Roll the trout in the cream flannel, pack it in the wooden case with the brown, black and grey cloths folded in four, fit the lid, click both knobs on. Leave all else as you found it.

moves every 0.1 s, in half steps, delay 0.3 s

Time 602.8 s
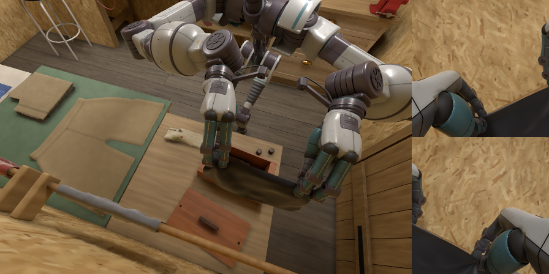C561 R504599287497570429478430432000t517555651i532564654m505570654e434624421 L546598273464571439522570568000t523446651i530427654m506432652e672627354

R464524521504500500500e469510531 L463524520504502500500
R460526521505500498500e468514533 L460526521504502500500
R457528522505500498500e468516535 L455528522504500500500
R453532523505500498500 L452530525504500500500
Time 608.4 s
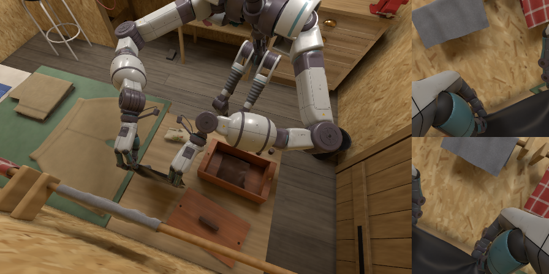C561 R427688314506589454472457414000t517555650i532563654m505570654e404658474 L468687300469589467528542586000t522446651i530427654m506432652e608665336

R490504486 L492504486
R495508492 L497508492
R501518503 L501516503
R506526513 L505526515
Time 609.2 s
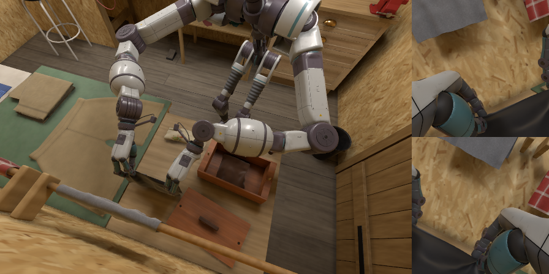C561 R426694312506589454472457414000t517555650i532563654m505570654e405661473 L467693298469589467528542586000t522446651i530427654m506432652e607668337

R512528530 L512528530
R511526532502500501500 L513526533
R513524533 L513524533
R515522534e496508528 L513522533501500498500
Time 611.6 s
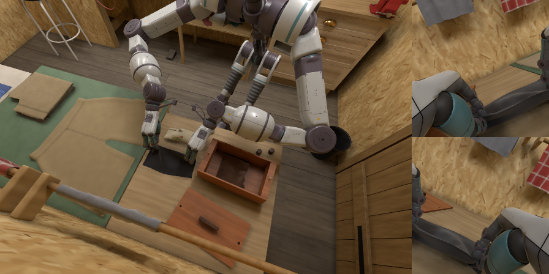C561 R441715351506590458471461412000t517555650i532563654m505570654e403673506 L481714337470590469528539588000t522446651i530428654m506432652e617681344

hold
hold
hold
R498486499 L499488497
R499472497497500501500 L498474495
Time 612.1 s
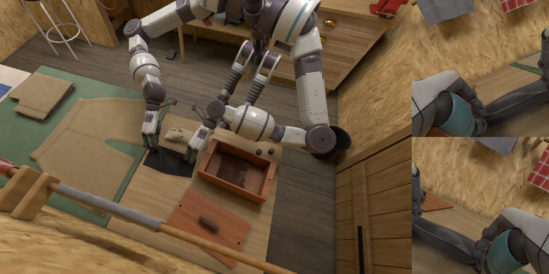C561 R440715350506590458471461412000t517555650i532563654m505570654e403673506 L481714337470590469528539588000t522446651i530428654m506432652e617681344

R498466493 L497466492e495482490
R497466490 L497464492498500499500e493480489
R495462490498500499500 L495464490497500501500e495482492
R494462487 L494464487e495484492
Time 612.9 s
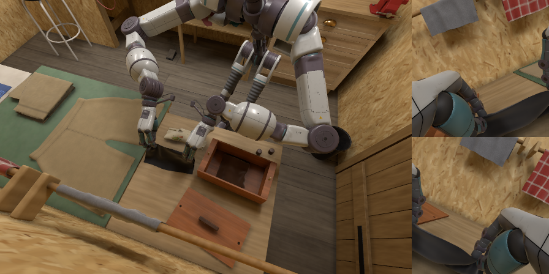C561 R439701346506589455472459413000t517555650i532563654m505570654e402668503 L480700333470590468528541587000t522446651i530428654m506432652e615675341

R488466474497500501500 L488466474497500501500e492482493
R486466469 L486464469e491480490
R484464462 L484464462497500501500
R481464459497500501500e498478465 L482466457
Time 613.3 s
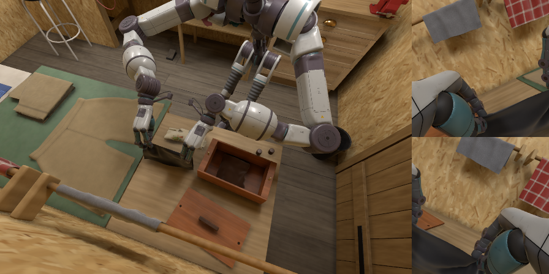C561 R437694342505589454472457414000t517555650i532563654m505570654e401665499 L478693328469589466528542586000t522446651i530428654m506432652e613672339

R481466454 L482468452
R480470452497500501500 L480472452497500501500
R479478449497500501500 L479480449
R477484448496500500500 L477486448497500501500e488486493
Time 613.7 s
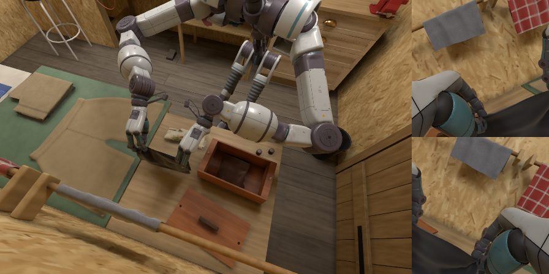C561 R433686332505588453473456414000t517555650i532563654m505570654e400661491 L473685318469588465528543586000t522446651i530428654m506432652e611667337

R474494445 L476494444497500501500e488488493
R473498441496502500500 L476500440497500503500e486494497
R472502434 L473504434497500503500e486494497
R470504431497500503500 L472504432495500502500
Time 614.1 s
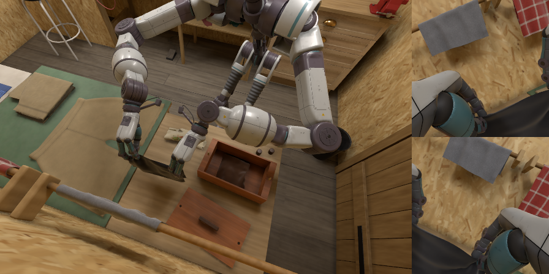C561 R427683320505587452473454415000t517555650i532563654m505570654e402659482 L468682306469588464527545585000t522446651i530427654m506432652e608665336

R470506431497500503500e517492444 L472506432
R471506436496500500500e517492449 L473508434497500501500
R475506448496502500500e517500460 L477508447495500502500
R483508461495502502500e515506471 L483510459
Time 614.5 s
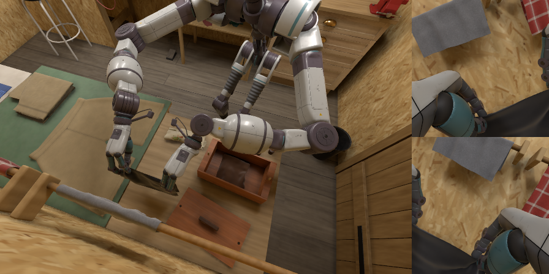C561 R421684304504586450473453416000t517555650i532563654m505570654e405658469 L462683291468587462527547584000t522446651i530427654m506432652e603664335

R491516479 L493518478
R496526494 L498526493497500501500
R500544506 L502542507
R503554514 L505554515
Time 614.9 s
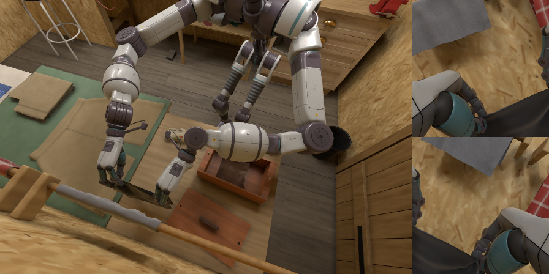C561 R418686297503585448473451417000t517555650i532563654m505570654e408658462 L459686283468586460527549583000t522446651i530427654m506432652e600664335

R508548524 L510548525e514522509
R511534532 L513532533e517514506
R517520541 L517520541e519512505
R520514544 L518514543e519512505
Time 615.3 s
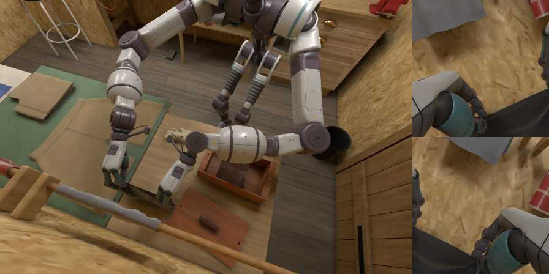C561 R419697301503585448473450417000t517555650i532563654m505570654e410665465 L460695287467585459526550583000t522446651i530427654m506432652e601670337

R517508541 L519508541503500499500e518508504
R516508538503500499500 L517508539e518504503
R516506536 L516506536503500499500
R516504536503498499500 L515504534503500499500
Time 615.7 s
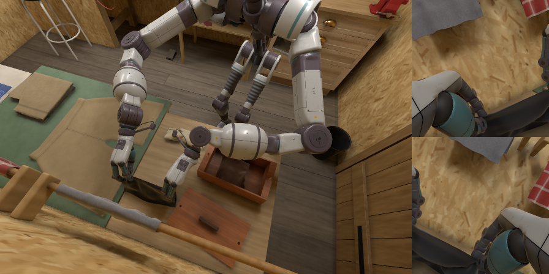C561 R423699310503585448473450418000t517555650i532563654m505570654e408670473 L464698296467586460527549583000t522446651i530427654m506432652e605672338

R515504534504498500500 L516502532503500499500
R516500532 L514502531503500499500
R515502529503500499500e492496522 L515500529
R512502526 L512500526503500499500
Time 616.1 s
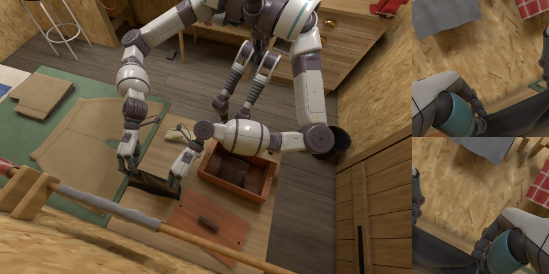C561 R427700318504586449473452416000t517555650i532563654m505570654e407671480 L467699304467586461527548584000t522446651i530427654m506432652e609673339

R508500514 L507500515e503494499
hold
hold
hold
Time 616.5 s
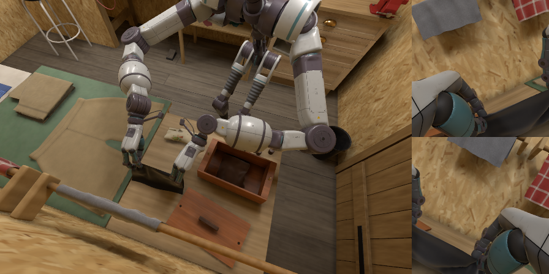C561 R429700322504586450473452416000t517555650i532563654m505570654e405671484 L470699308468587462527547584000t522446651i530427654m506432652e610674339

hold
R499500502
hold
hold
R503504508 L503504508
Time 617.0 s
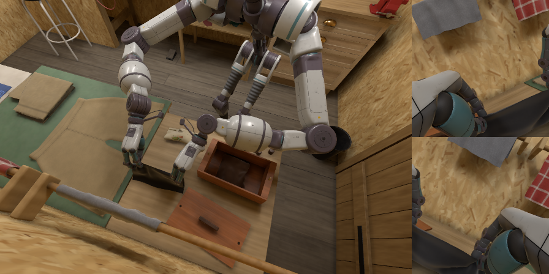C561 R429700322504586450473453416000t517555650i532563654m505570654e405671484 L469699308468587462527547584000t522446651i530427654m506432652e610673339

R507510515503500499500 L507510515
R507514520 L509514521503500499500
R509514522503500499500 L510514523
R512516526 L512516526503500499500
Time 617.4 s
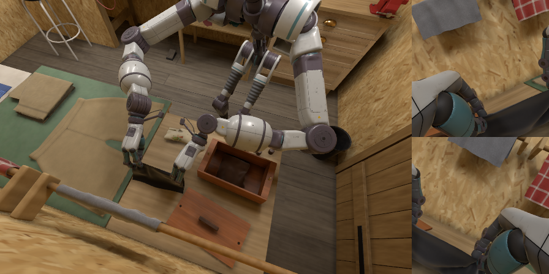C561 R429701323504587450473453416000t517555650i532563654m505570654e405671485 L470700309468587462527546584000t522446651i530427654m506432652e611674340

R514518526503500499500 L513518528503500499500
R513520528504500500500 L513518528503500499500e507506503
R512518530 L512520530503500499500e506504502
R514520531503500499500 L512520530505500498500
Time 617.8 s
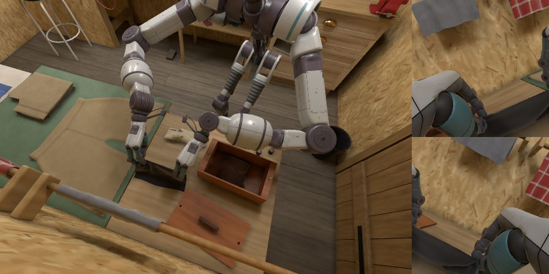C561 R431705329505587452472455415000t517555650i532563654m505570654e405673490 L472703315468588464527545585000t522446651i530427654m506432652e613676341

R512520530505500498500 L514522531
R512520530 L512520530504500500500
R513520528504500500500e496498522 L510518530
R512518526 L511518528503500497500
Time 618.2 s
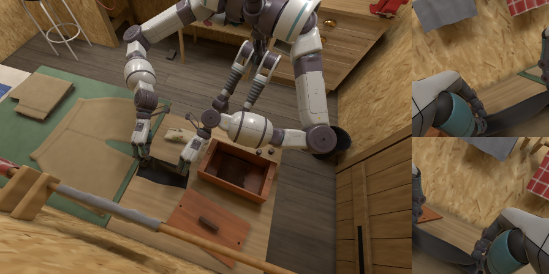C561 R434709335505589454472457414000t517555650i532563654m505570654e405675495 L475708321469589466528542586000t522446651i530427654m506432652e614678342

R509514522503500499500 L510516525503500497500
R507516522503500497500 L507514520
R506512517503500499500 L507512515503500499500e502500501
R505508510 L505506510
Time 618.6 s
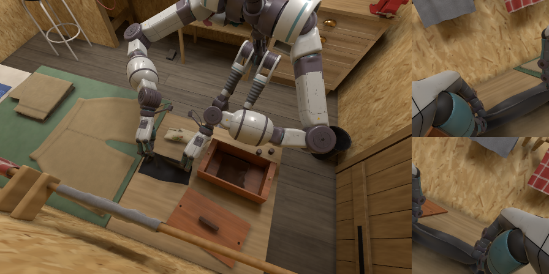C561 R437713342506590456472460413000t517555650i532563654m505570654e405676499 L478712328470590469528540587000t522446651i530427654m506432652e616681343

hold
hold
hold
Rt508523490i497485493m501491496 Lt503477489i499518492m500503498
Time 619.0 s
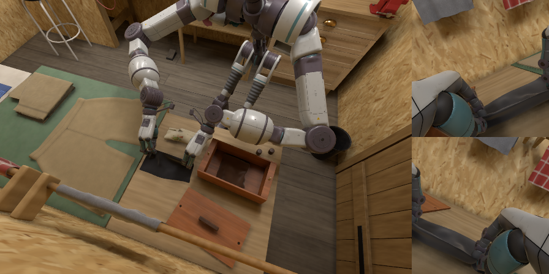C561 R438715345506590457472461413000t517555650i532563654m505570654e405676501 L479714331470591470528539588000t522446651i530428654m506432652e616681344

R500498500t506504497i497499497m501501498 Lt501496497i500505497m500494501
Rt504482502i498516501m500512500 Lt499518501i500490500m500484502
Rt504474503i499520501m500516500 Lt499527503i500485501m500482503
Rt505473503i499521501m500514501 Lt499527503i500484502m500486502
Rt501487501i499510500m500506500 Lt500513501i500492500
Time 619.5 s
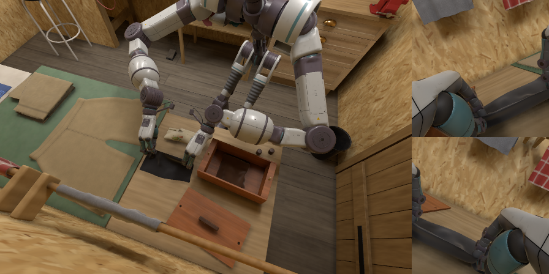C561 R438715344506590457472461413000t518552650i531569653m506574653e405676501 L479714331470591470528539588002t522448650i530427653m506425653e616681344

Rt500497500m500501500 Li500498500m500498500
Ri500499500
hold
hold
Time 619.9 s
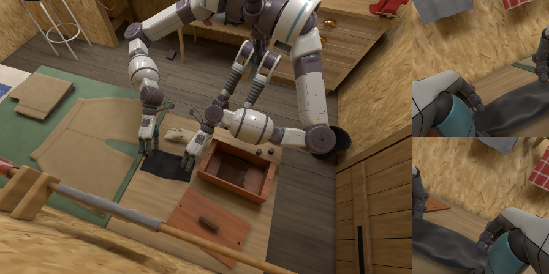C561 R438715345506590457472461413038t522529653i529587654m506586654e405676501 L479714331470591470528539588041t521473653i530411654m506411655e616681344

hold
L500498500
R502498501
L500498500
R500496500 L500498500
L500496500
R500498500
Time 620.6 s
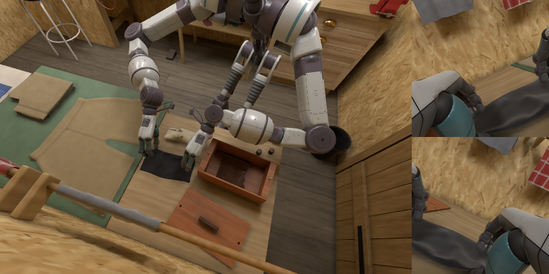C561 R438715345506590457472461413037t521529653i530586654m506586654e405676501 L479714331470591470528539588041t521473653i530412655m506411655e616681344

hold
R499498502 L499498502
hold
R500498500
